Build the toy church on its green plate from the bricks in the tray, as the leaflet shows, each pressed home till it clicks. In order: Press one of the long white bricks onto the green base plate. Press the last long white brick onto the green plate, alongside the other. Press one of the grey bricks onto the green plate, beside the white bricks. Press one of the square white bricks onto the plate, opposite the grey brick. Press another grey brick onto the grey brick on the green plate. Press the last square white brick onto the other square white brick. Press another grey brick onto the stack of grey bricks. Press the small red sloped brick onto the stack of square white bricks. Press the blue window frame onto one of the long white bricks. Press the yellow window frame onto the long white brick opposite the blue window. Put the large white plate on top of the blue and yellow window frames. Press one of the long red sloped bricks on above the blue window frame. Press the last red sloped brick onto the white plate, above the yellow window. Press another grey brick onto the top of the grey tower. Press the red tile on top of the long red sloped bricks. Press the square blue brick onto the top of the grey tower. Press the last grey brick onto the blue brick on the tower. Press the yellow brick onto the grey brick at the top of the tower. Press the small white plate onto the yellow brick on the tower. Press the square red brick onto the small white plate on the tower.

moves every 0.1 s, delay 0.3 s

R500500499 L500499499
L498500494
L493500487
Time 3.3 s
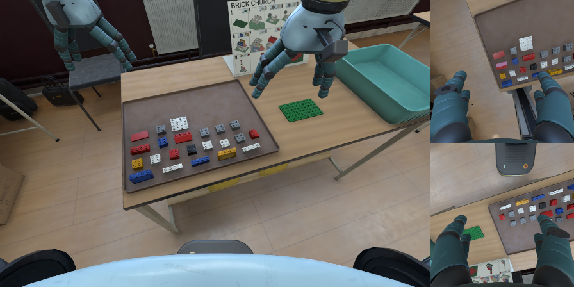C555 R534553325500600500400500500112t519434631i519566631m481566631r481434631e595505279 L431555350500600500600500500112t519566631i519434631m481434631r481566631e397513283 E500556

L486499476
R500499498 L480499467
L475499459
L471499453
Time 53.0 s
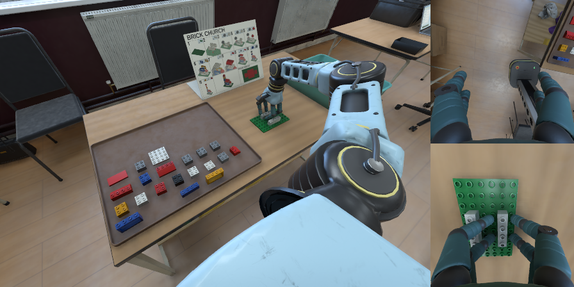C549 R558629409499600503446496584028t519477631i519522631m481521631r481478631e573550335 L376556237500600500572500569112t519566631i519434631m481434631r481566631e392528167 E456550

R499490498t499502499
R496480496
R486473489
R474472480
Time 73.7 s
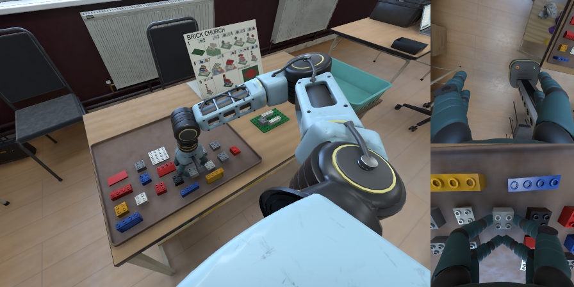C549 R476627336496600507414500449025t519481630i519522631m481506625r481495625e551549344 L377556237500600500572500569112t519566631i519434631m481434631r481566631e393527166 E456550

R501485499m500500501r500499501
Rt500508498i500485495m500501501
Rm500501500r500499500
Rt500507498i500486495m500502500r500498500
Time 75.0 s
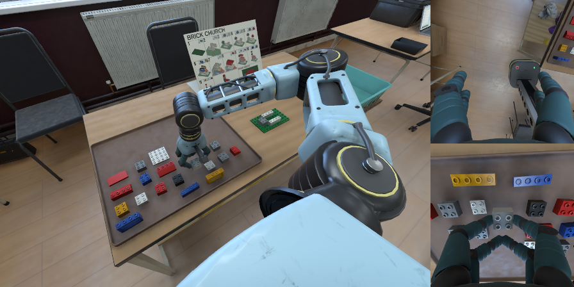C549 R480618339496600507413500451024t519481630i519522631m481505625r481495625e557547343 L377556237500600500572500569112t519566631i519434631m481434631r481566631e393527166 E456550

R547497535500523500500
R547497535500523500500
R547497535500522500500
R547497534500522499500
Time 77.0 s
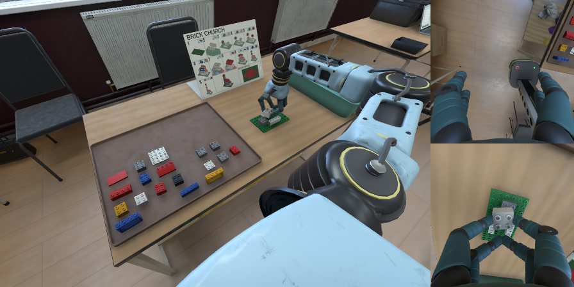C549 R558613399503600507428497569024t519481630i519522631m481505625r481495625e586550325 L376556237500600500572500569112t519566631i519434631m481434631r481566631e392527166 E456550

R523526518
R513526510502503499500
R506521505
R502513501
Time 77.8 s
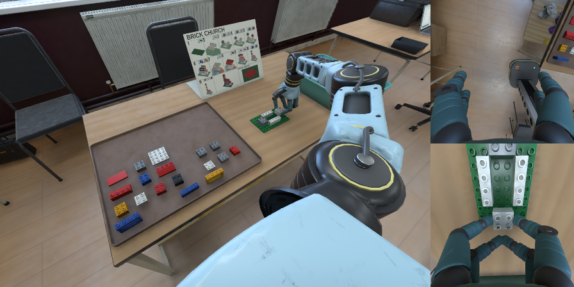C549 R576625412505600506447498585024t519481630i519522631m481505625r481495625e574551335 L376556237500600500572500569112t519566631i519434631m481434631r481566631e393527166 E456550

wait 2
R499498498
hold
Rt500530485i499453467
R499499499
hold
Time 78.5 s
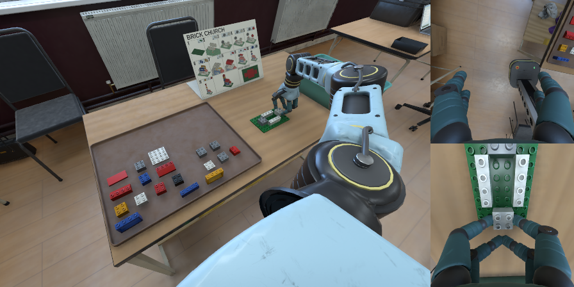C549 R576626412505600507447497585024t519481630i519522631m481505625r481495625e574551334 L376556237500600500572500569112t519566631i519434631m481434631r481566631e393527166 E456550

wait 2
R499500498
R498501497500499501500
R499502497
R500503498
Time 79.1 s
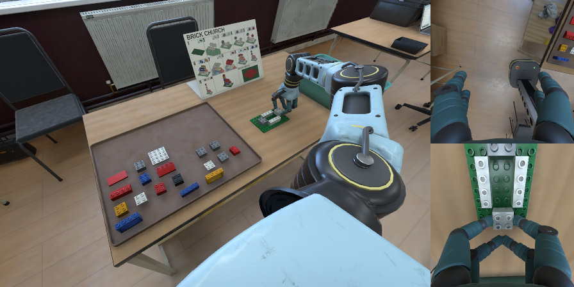C549 R576626412505600507447497585024t519481630i519522631m481505625r481495625e574551334 L376556237500600500572500569112t519566631i519434631m481434631r481566631e393527166 E456550

R500503498
hold
R500501498
R500500499
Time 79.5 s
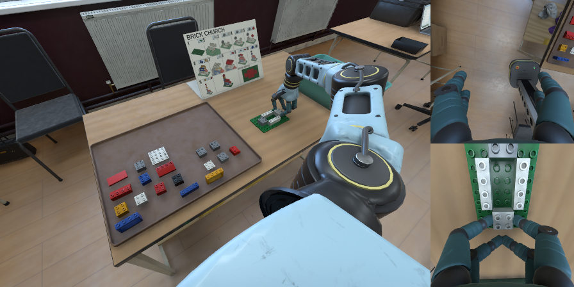C549 R575627412504600507446497584024t519481630i519522631m481505625r481495625e574551334 L376556237500600500572500569112t519566631i519434631m481434631r481566631e393527166 E456550

hold
hold
Ri499453467
Ri499453466
R500501499
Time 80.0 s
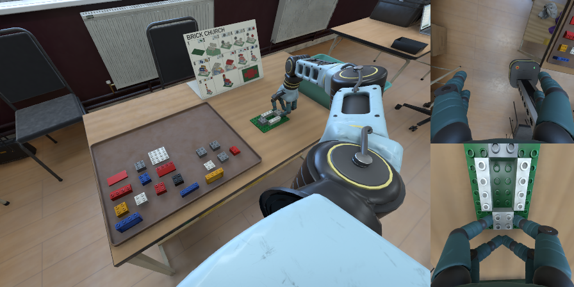C549 R575627412504600506446497584024t519481630i519522631m481505625r481495625e574551335 L376556237500600500572500569112t519566631i519434631m481434631r481566631e393527167 E456550

R500503499
R500505499t500530486i499453467
R500506499i499453467
R501508499i499453467
R501508499i499453467
R500508499i499453467
Ri499453467
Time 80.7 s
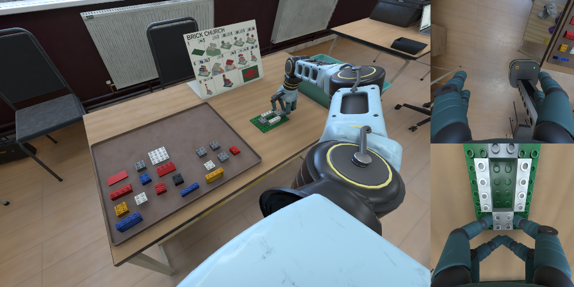C549 R575628412504600507446497584024t519481630i519521630m481505625r481495625e574552335 L376556237500600500572500569112t519566631i519434631m481434631r481566631e393527167 E456550

R500506499t500532483i500454470
R500503499
R500501499501500499500
hold
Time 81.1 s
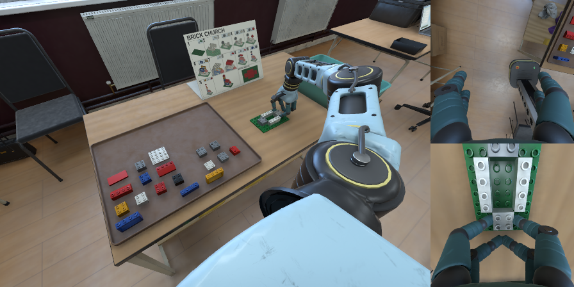C549 R575628412504600507446496584024t519481630i519522630m481505625r481495625e573552336 L376556237500600500572500569112t519566631i519434631m481434631r481566631e393527167 E456550

R501501499
hold
hold
R500500500t500517493i500473489m500485491r500515491
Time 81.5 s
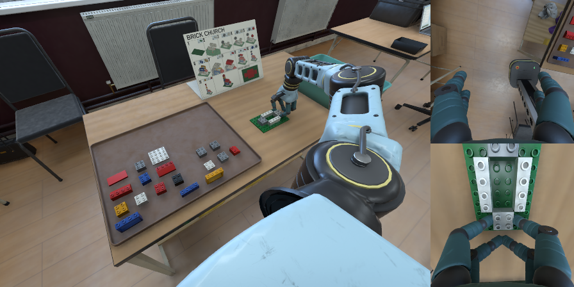C549 R575628412504600507447496584024t519481630i519522631m481505625r481495625e574552335 L376556237500600500572500569112t519566631i519434631m481434631r481566631e392527167 E456550

R500499500t499500500i500501500m500499500r500499500
R500496500t500498500i500502500m500502500r500498500
R500495499t500496500i500504500m500504500r500496500
R501495499t500491500i500508500m500514502r500487502
Rt500490501i500508500m500517504r500483504
Rt500495501i500504500m500517504r500484504
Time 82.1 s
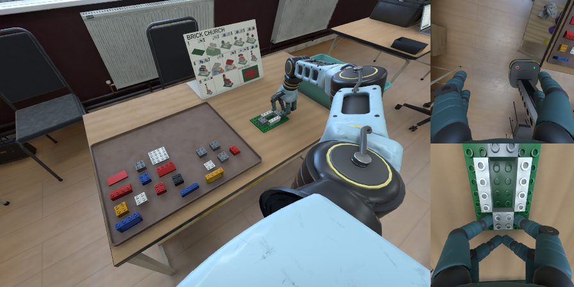C549 R575628412504600507446496584030t518479630i519525631m481507626r481492626e575551334 L376556237500600500572500569112t519566631i519434631m481434631r481566631e393527166 E456550

Ri500499500m500512503r500488503
Ri500498500
Rm500504501r500496501
R499494498
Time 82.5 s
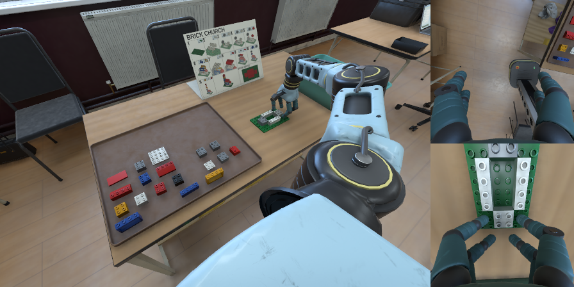C549 R575627412505600507446496584045t518470631i519531631m481523630r481477630e575551334 L376556237500600500572500569112t519566631i519434631m481434631r481566631e393527166 E456550

R498484498r500498500
R491476493m500501500r500499500
R480472486
R466476477
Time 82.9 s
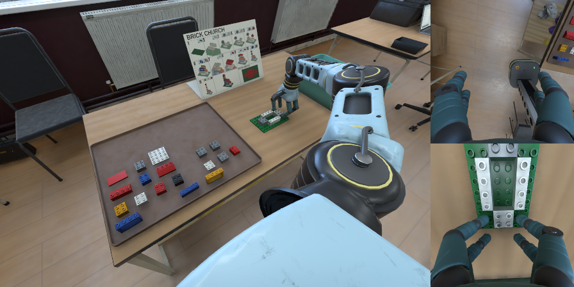C549 R575626412505600507446496584043t518471631i519530631m481528631r481472631e575551334 L376556237500600500572500569112t519566631i519434631m481434631r481566631e393527166 E456550

R455485469499500500500
R447493464
R444499462499500499500
R442501462
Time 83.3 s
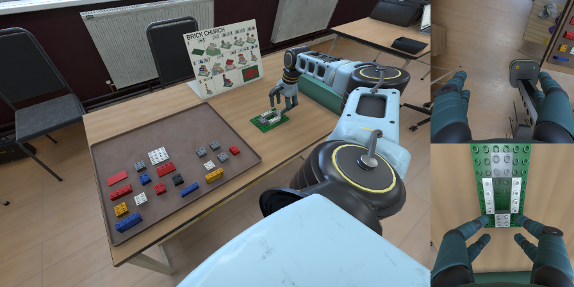C549 R569618408505600507446496584042t518471631i519530631m481529631r481471631e580549330 L376556237500600500572500569112t519566631i519434631m481434631r481566631e392527166 E456550

R442502462498500500500
R442502461498500500500
R442503461
R442503461
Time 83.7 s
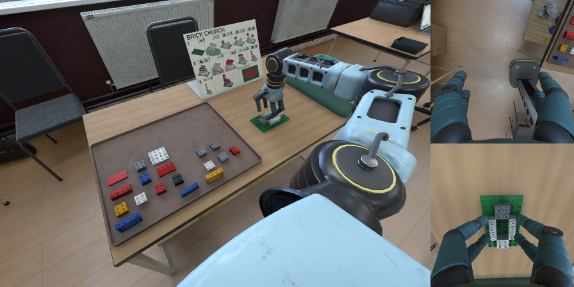C549 R549617395506600507446497584042t518471631i519530631m481529631r481471631e584549327 L376556237500600500572500569112t519566631i519434631m481434631r481566631e393527167 E456550

R442503461498500500500
R443503461e479497517 Le500501500
R444503463e475495519
R449501466499500500500
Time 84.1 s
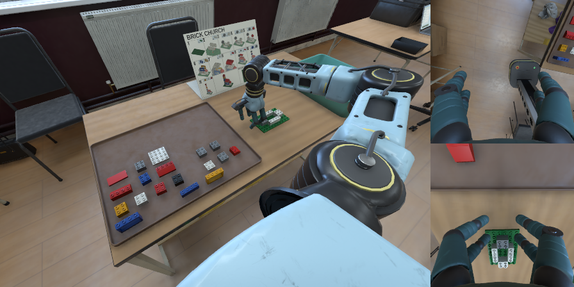C549 R529618383507600507446498584042t518471631i519530631m481529631r481471631e581549330 L376556237500600500572500569112t519566631i519434631m481434631r481566631e393527167 E456550

R456501469
R465502475
R474504481
R483504488
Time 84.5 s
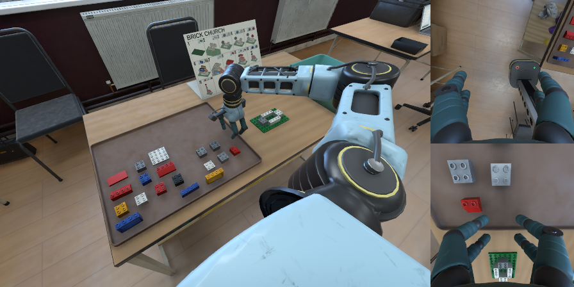C549 R512619372508600505446499584042t518471631i519530631m481529631r481471631e575548334 L376556237500600500572500569112t519566631i519434631m481434631r481566631e393527167 E456550

R491503493
hold
hold
hold
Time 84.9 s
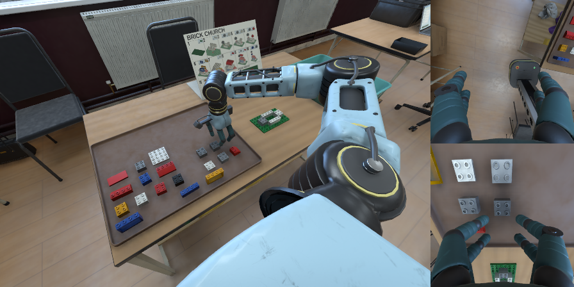C549 R502620365508600505446500584042t518471631i519530631m481529631r481471631e569548338 L377557237500600500572500569112t519566631i519434631m481434631r481566631e393527166 E456550

hold
hold
R501500500
R502500500
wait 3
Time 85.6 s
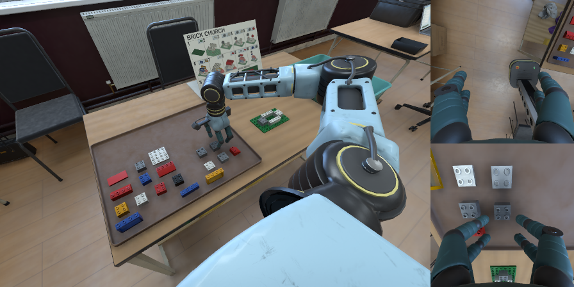C549 R501621365507600505446500584042t518471631i519530631m481529631r481471631e568548338 L377557237500600500572500569112t519566631i519434631m481434631r481566631e393527166 E456550

R500506499
R500512499
R500516499
R501515500
R501513500
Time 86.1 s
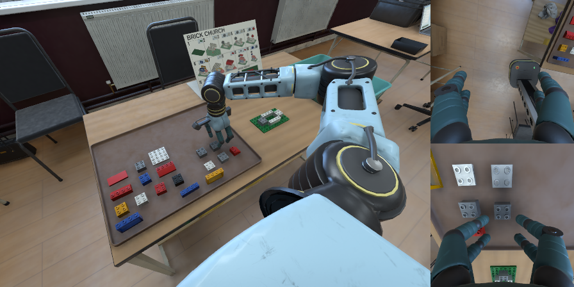C549 R501621365507600505446500584042t518471631i519530631m481529631r481471631e568548338 L377556237500600500572500569112t519566631i519434631m481434631r481566631e393527166 E456550

R501510499
R500506499
hold
hold
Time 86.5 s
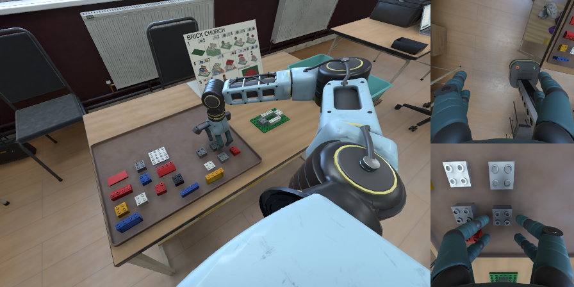C549 R501627365507600505446500584042t518471631i519530631m481529631r481471631e567549339 L377556237500600500572500569112t519566631i519434631m481434631r481566631e393527166 E456550

hold
Rt500506500i500494500m500495500r500505500
Rt500503499i500495499
Rt500514496i500479494m500479494r500521494
Rt500504500i500495500m500496500r500504500
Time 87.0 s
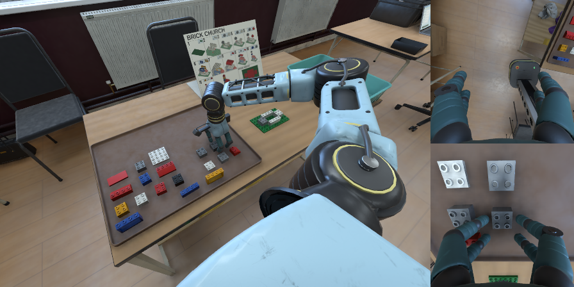C549 R501628365507600505446500584042t518471631i519530631m481529631r481471631e566550339 L377557237500600500572500569112t519566631i519434631m481434631r481566631e393527166 E456550

Rt500497501i500503501m500497501r500503501
Rt500509498i500485496m500490497r500510497
Rt500522491i500466484m500471485r500529485
Rt500532484i500455471m500460472r500540472
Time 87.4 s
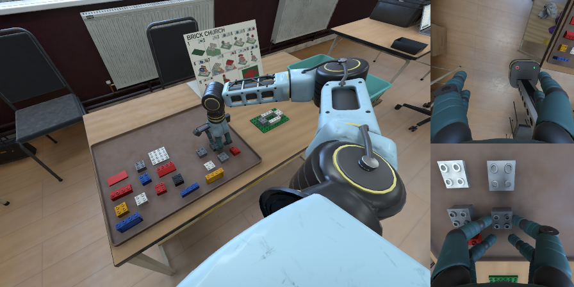C549 R501628365507600505446500584028t518478630i519521630m481516628r481484629e566550339 L377556237500600500572500569112t519566631i519434631m481434631r481566631e393527166 E456550

R501498499t500528486i500459474m500473481r500527481
R501493499t500526489i500461478m500479487r500521487
R501486499t500523491i500464481m500482490r500518490
R501479499t500522492i500466483m500484491r500516491
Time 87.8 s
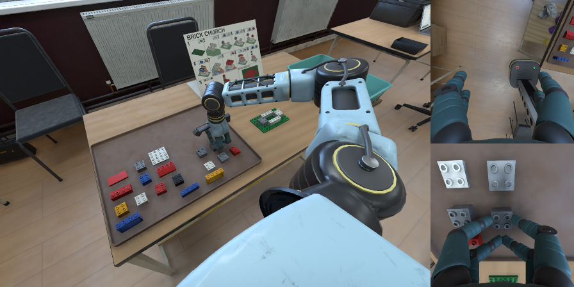C549 R501628365507600505446500584025t518479629i519520630m481505625r481495625e566550339 L377556237500600500572500569112t519566631i519434631m481434631r481566631e393527166 E456550

R500475499t500520493i500468485m500485492r500515492
R500480500t501519493i500470486m500487493r500513493
Rt501518494i500472487m500489494r500512494
Rt500516495i500473489m500490495r500510495
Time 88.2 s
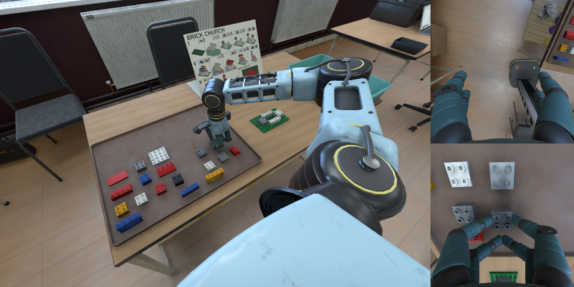C549 R502625365507600505446500584025t518479630i519520630m481505626r481495626e567549339 L377557237500600500572500569112t519566631i519434631m481434631r481566631e393527166 E456550

Ri500474489m500491496r500509496
Rt500515495i500476490m500492496r500508496
Rt500514496i500477491m500493497r500507497
R504498501t500522492i500466483m500483490r500517490
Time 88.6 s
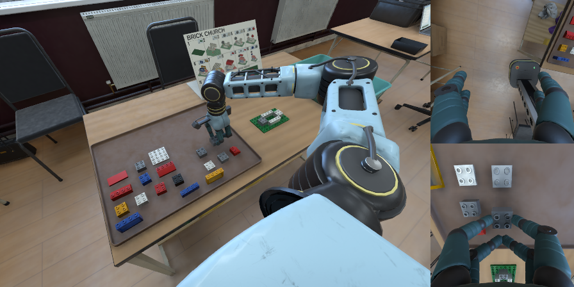C549 R501620365507600505446500584025t519479630i519521631m481505626r481494626e568548338 L377557237500600500572500569112t519566631i519434631m481434631r481566631e393527166 E456550

R510495505t500531484i500455470m500472479r500528479
R520494512i500455469m500472478r500529478
R531495519t500532483i500454468m500471477r500529477
R542497526
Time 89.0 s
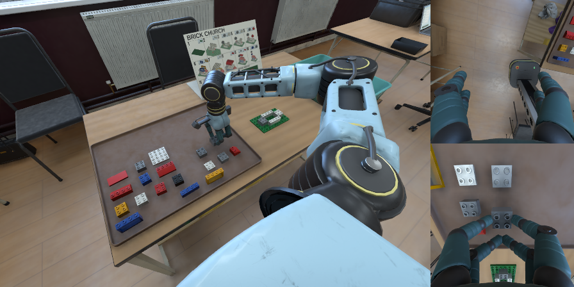C549 R502620365507600505446500584025t519479630i519520631m481505626r481494626e568548338 L377557237500600500572500569112t519566631i519434631m481434631r481566631e393527166 E456550

R550499531t500531484
R554499534501500500500
R555499535
R556499534
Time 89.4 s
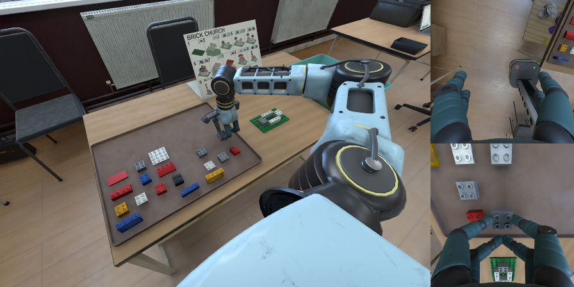C549 R511618371507600505446500584024t518480630i519520631m481505626r481495626e574548335 L377557237500600500572500569112t519566631i519434631m481434631r481566631e393527166 E456550

R556499534
R555498534
R552498533
R547499529
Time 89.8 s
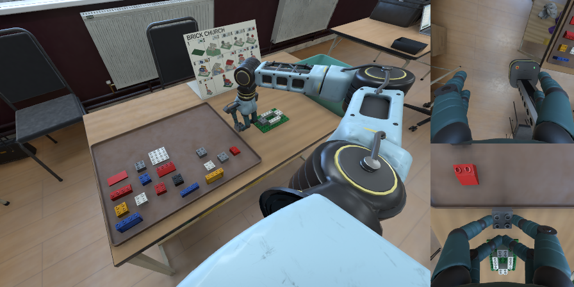C549 R529618383506600505446499584024t518480630i519520631m481505626r481495626e581549329 L376556237500600500572500569112t519566631i519434631m481434631r481566631e392527166 E456550

R540501525
R530504519
R519509511
R510510505
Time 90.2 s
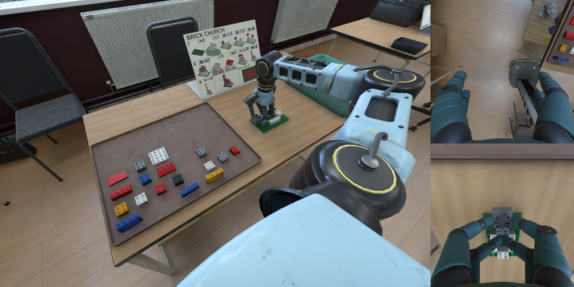C549 R547618394506600505446500584024t518480630i519520631m481505626r481495626e583549328 L376556237500600500572500569112t519566631i519434631m481434631r481566631e392527166 E456550

hold
hold
R500500499501499500500
hold
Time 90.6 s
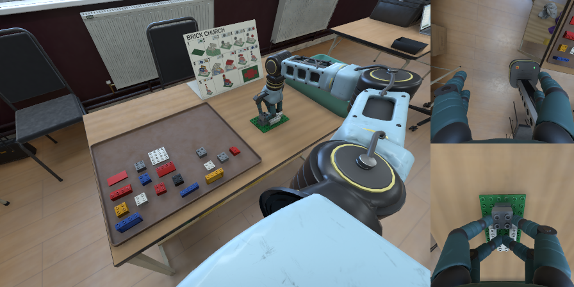C549 R555620399507600505446500584024t518480630i519520631m481505626r481495626e582549328 L376556237500600500572500569112t519566631i519434631m481434631r481566631e392527166 E456550

R500499499501500500500
hold
hold
R499500499
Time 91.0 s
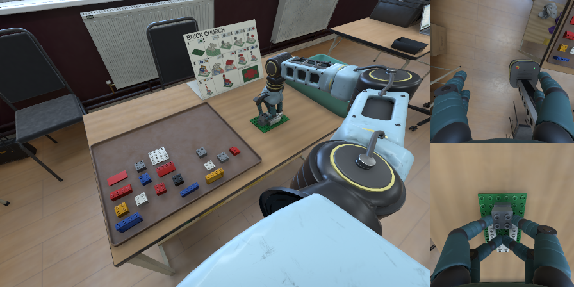C549 R555621399507600506446499584024t518480630i519520631m481505626r481495626e583549328 L376556237500600500572500569112t519566631i519434631m481434631r481566631e392527166 E456550

R499501500501499501500
R499502500
R500502499
R500502499
hold
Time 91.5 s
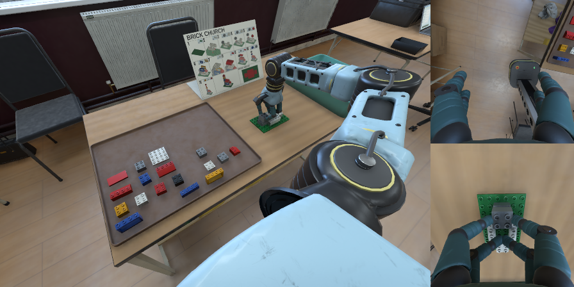C549 R555622400506600507446498584024t518480630i519520631m481505626r481495626e583549328 L376556237500600500572500569112t519566631i519434631m481434631r481566631e392527166 E456550

R500501499
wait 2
R501500498
R501498498500500501500
R501499498
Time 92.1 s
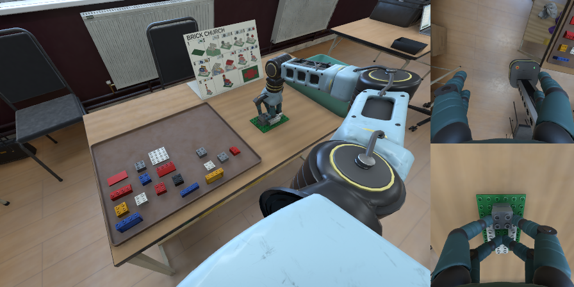C549 R555622400506600507445498584024t518480630i519520631m481505626r481495626e583550328 L376557237500600500572500569112t519566631i519434631m481434631r481566631e392527167 E456550

hold
R500500499i500453467
R500501499
hold
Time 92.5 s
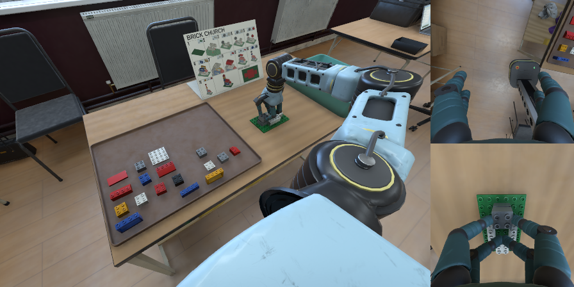C549 R555622399505600507445497584024t518480630i519520631m481505626r481495626e583550328 L376556237500600500572500569112t519566631i519434631m481434631r481566631e392527166 E456550

hold
R500503499
R500505499
R500506499
R501508499
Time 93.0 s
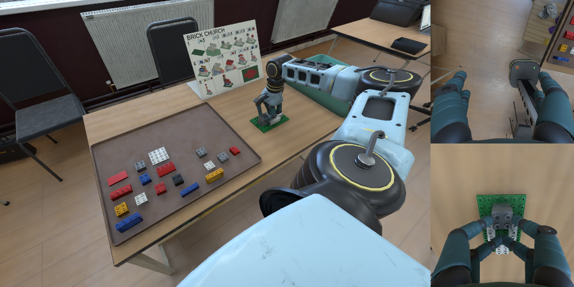C549 R555622399505600507445497584024t518480630i519520631m481505626r481495626e583550328 L376556237500600500572500569112t519566631i519434631m481434631r481566631e392527167 E456550

R501509500
R501509500
R500509499
R500508499
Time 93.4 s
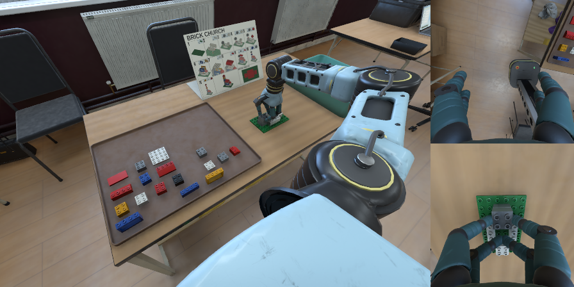C549 R555623400505600507446497584024t518480630i519520631m481505626r481495626e583550329 L376557237500600500572500569112t519566631i519434631m481434631r481566631e392527167 E456550

R501505499t500531484i500454469
R501501499
hold
hold
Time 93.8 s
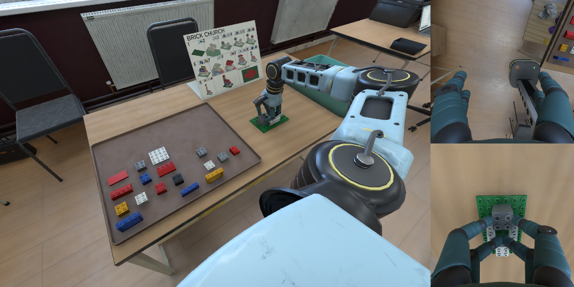C549 R555624400504600507446497584024t518480629i519521631m481505626r481495626e582550329 L376557237500600500572500569112t519566631i519434631m481434631r481566631e392527168 E456550

R500501499
hold
hold
R500500499t500517493i500473488m500484490r500516490
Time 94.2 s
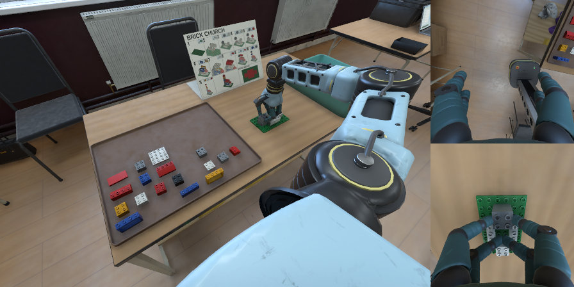C549 R555623399505600507446497584024t518480630i519521631m481505626r481495626e583550328 L376557237500600500572500569112t519566631i519434631m481434631r481566631e392527167 E456550

R500499499t500501500i500501500m500499500r500499500
R500497500t500498500i500502500m500502500r500498500
R500495500t500496500i500504500m500504500r500496500
R500495500t500491500i500508500m500515502r500486502
Rt500489501i500508500m500518504r500483504
Rt500494501i500504500m500517504r500484504
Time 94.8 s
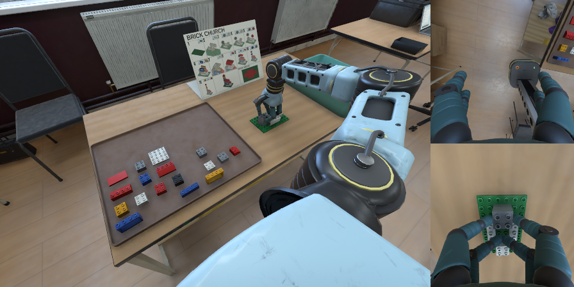C549 R555623399505600507445497584029t518478630i519524631m481507627r481492627e583550328 L376556237500600500572500569112t519566631i519434631m481434631r481566631e392527167 E456550

Rt500500501m500511502r500489502
Rm500507501r500493501
hold
R500494498
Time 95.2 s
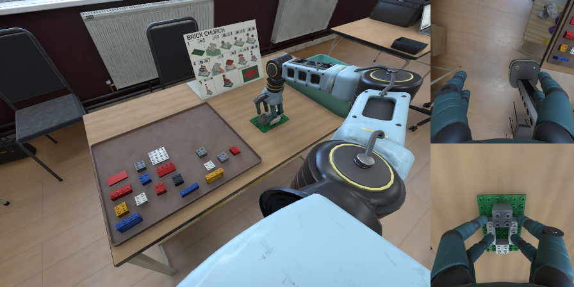C549 R555622399505600507445497584045t518469631i519530631m481525630r481475630e583549328 L376556237500600500572500569112t519566631i519434631m481434631r481566631e392527167 E456550

R498484496
R489478490r500499500
R476480479
R462486469m500501500
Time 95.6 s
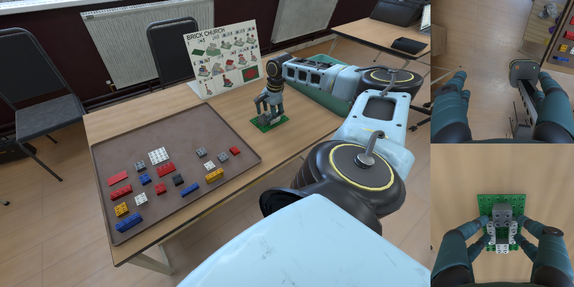C549 R555621399505600507445497584043t518471631i519530631m481529631r481472631e583549328 L376556237500600500572500569112t519566631i519434631m481434631r481566631e392527166 E456550

R453493460
R448497456
R445500454499500500500
R444501454
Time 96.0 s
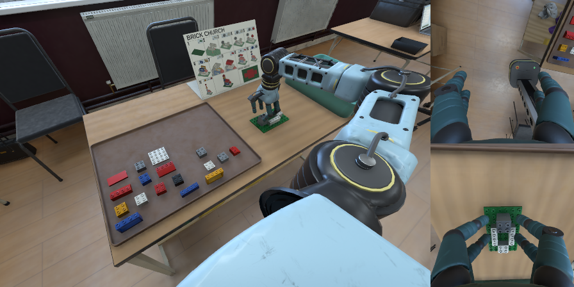C549 R546615392505600507445497584043t518471631i519530631m481529631r481471631e585549326 L376556237500600500572500569112t519566631i519434631m481434631r481566631e392527167 E456550

R444501454499501500500
R445501454
R445501453
R445501453498500500500
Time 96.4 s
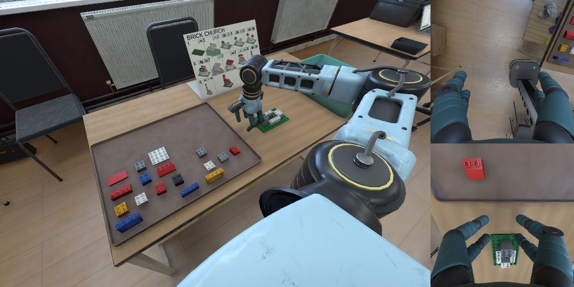C549 R527615378506600507446497584043t518471631i519530631m481529631r481471631e584549327 L376556237500600500572500569112t519566631i519434631m481434631r481566631e392527167 E456550

R445502453e467500524
R445502454e461499525
R445501454e456497524
R445501454
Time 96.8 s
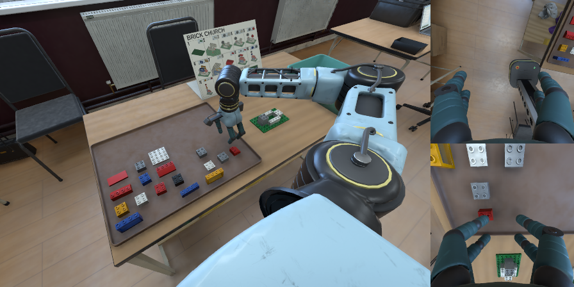C549 R508615362507600507446498584043t518471631i519530631m481529631r481471631e578549332 L376556237500600500572500569112t519566631i519434631m481434631r481566631e393527167 E456550

R445501454
R445501454499501500500
R445501454
R445501454
